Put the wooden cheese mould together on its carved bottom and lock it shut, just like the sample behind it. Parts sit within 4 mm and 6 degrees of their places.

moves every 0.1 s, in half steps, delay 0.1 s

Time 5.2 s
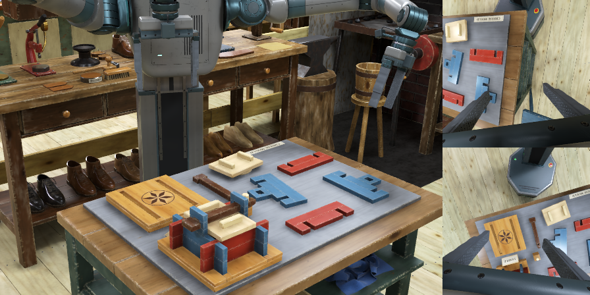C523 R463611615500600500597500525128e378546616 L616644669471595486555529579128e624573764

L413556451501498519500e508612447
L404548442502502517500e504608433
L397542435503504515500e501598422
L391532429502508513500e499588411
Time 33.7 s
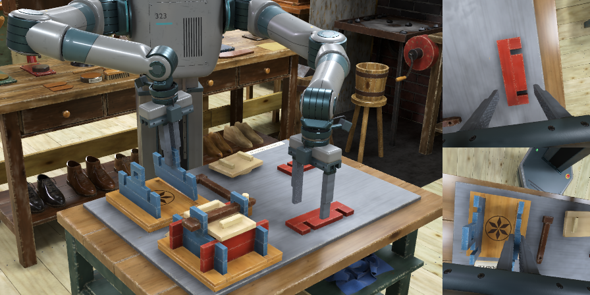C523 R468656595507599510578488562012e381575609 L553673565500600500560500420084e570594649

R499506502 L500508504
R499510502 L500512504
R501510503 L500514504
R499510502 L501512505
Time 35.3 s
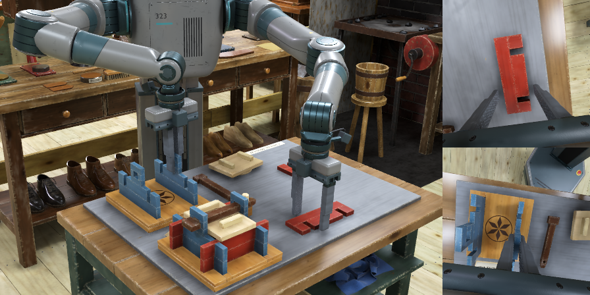C523 R469661596502600502578498563012e385575608 L553682566500600500560500420084e569599649

hold
R501498503
hold
hold
R501498503500500500524 L500498504500500500460
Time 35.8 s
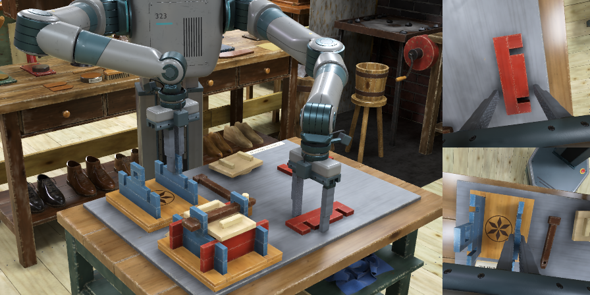C523 R469662596501600500578499563012e386575608 L553682566500600500560500420084e569600649

L500498504500500500460
L498498503500500500460
L498498503500500500490
L498498503500500500490
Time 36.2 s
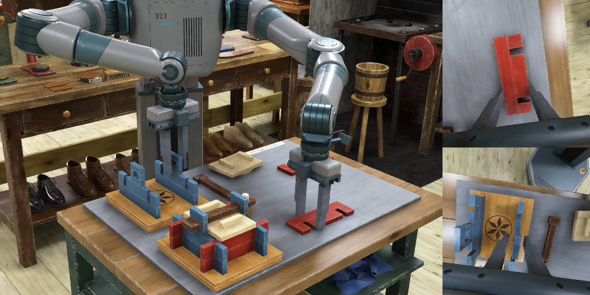C523 R469662596501600500578499563036e386575608 L553682566500600500560500420059e569600649

L498498503500500500490
hold
hold
hold
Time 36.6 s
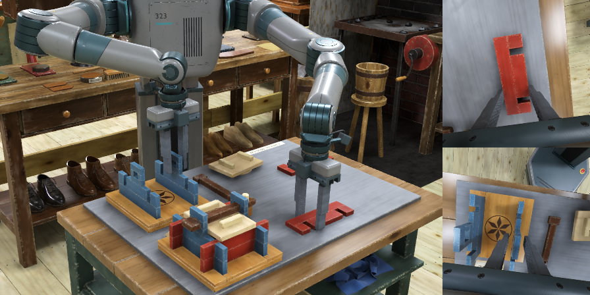C523 R469662596501600500578499563036e386575608 L553682566500600500560500420059e569600649

hold
hold
hold
hold
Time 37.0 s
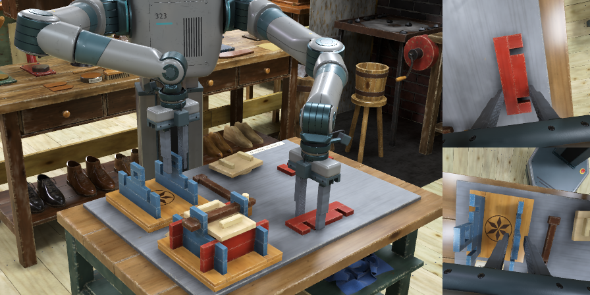C523 R469662596501600500578499563036e386575608 L553682566500600500560500420059e569600649

hold
R499476502 L500476504
R499450502 L493454508499498502500e505474496
R501410503498504496500 L465424521501488510500
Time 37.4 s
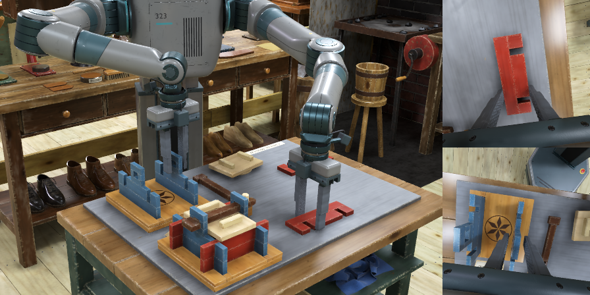C523 R469661596501600500578499563036e386575608 L553682566500600500560500420059e569600649

R502386504500510488500e474444513 L429408538501474522500
R511390504503528467500 L399410554505454540500
R518414506508546447500 L379420564510436554500
R525438508515558430500 L370434568518426564500
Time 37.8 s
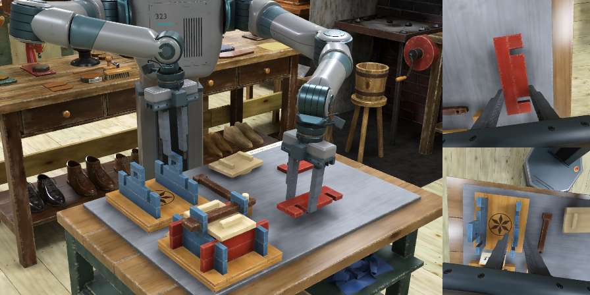C523 R470647596506600500581495559036e382567610 L545670570492600499568505427059e575594652

R531450506522564423500 L365442569525424568500e555536544
R535452507529564418500 L363442568533424570500e550544545
R543454509535560421500 L364440571539426572500e545548542
R563464516532548433500 L365436569542434566500e535550539
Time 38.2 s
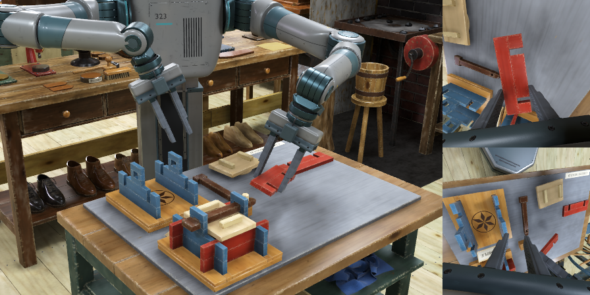C523 R473639597538593501587464534036e362574615 L528662578464593499583532454059e585597659

R581480520527534449500 L367432566542444559500e524544530
R583504516516520468500 L388436548530462543500e512526516
R570522511 L416446532
R544524507 L450464517
